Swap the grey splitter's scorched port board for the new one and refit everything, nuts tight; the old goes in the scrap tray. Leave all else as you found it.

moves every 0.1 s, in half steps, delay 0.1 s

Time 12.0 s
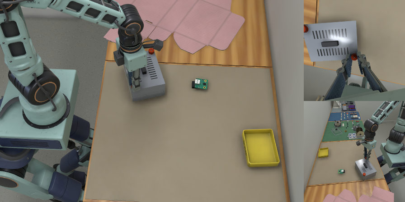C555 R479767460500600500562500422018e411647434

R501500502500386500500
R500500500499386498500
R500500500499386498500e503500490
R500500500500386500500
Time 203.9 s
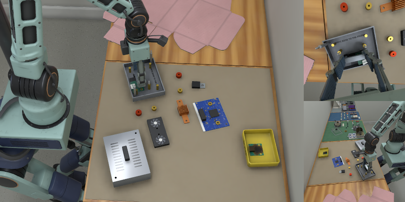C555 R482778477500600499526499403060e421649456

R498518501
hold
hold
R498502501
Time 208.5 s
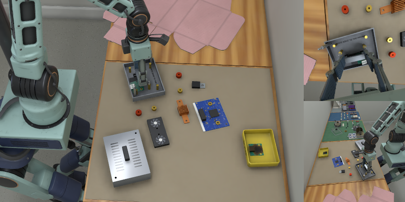C555 R483774478500600500526500403060e420648452

hold
hold
hold
R497514502
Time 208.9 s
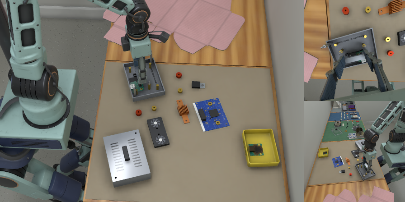C555 R483773478500600500526500403060e419648452

R494526505
R494524502
R497516500
R500512500
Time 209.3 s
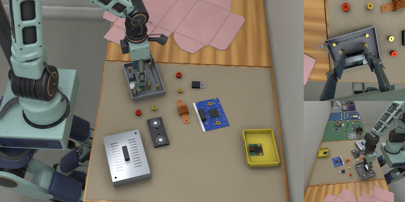C555 R482778478500600500526500403060e420649456

R501514502
R501516502
R498518501
hold
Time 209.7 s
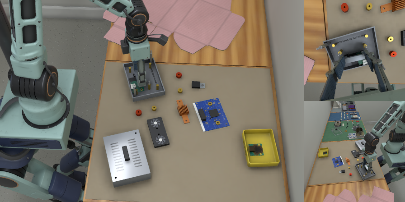C555 R482778478501600498526498403060e421649458

hold
R498504501
R498490501
R498478501
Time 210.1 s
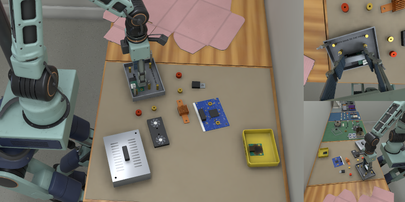C555 R482777478500600500526500403060e420649455

R500472500
R500482500
hold
hold
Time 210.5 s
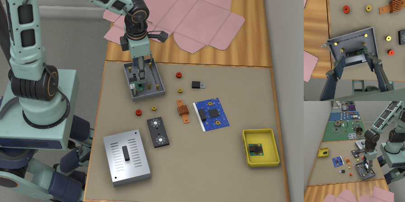C555 R482773478500600500526500403060e419648451

hold
R500514497
R501526494
R499524496
R500516497e502506523
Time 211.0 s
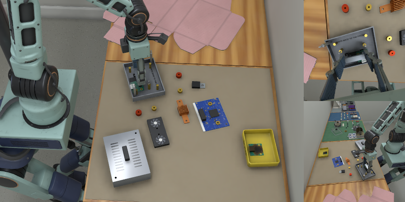C555 R482777477500600500526500403060e420648455

R500512500
R500510503
R500514503
R500516503
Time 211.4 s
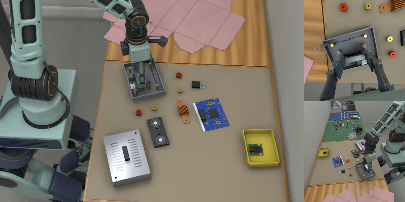C555 R482778477500600499526499403060e420649458

hold
hold
R498498501
R498482501
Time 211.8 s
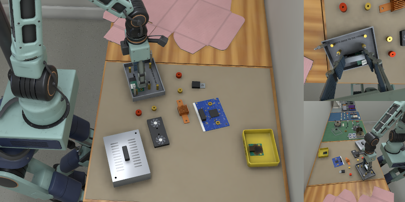C555 R482778477501600498526498403060e420649457

R498466501
R500464500
R500478500
hold
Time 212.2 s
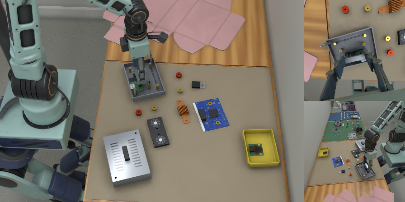C555 R482772477500600500526500403060e418648449

hold
hold
R510484490
R523468473
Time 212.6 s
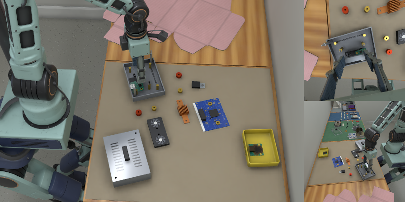C555 R483771476500600500526500403060e418647448

R540470450
R556482434
R563500427
R562516425
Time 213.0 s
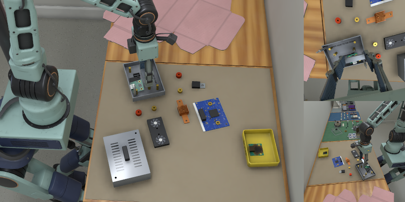C555 R492766466500600501526501403060e421648451

R560534429497502500500
R554548435
R545554447
R533552461
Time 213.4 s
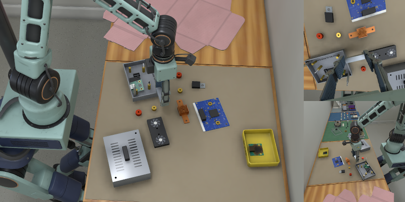C555 R504774451499600500525500403060e436654463

R517540480
R505524494
R500510500
hold
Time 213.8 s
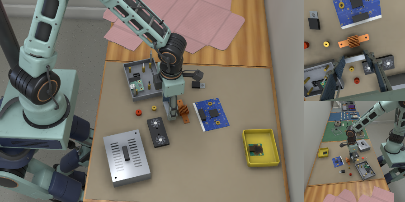C555 R507781447500600500525500403060e442656465

hold
R500504500500500500510
R500504500500500500508
hold
